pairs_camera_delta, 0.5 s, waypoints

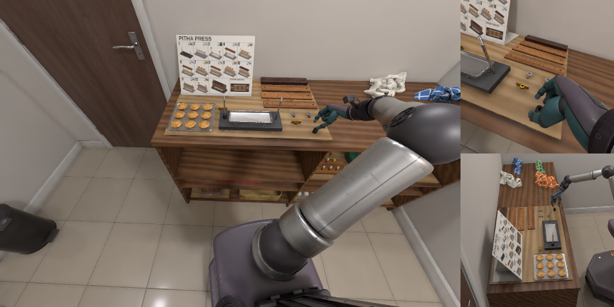R 399 -137 762, -46 53 71, 3 -79 61, 18, tips 15 24 124, 15 70 126, 7 44 74, -10 40 66, -21 39 59. Base. Camera 600, 0 -61 -80

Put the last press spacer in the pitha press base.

position x=+17 y=+5 z=+20 rotation rx=+0.1 ry=+0.6 rz=-0.1 grip=+1 thumb thumb_x=+0 thumb_y=+0 thumb_z=+0 index index_x=+0 index_y=+0 index_z=+0 middle middle_x=+0 middle_y=+0 middle_z=+0 ring ring_x=+0 ring_y=+0 ring_z=-1 little little_x=+0 little_y=+0 little_z=+0
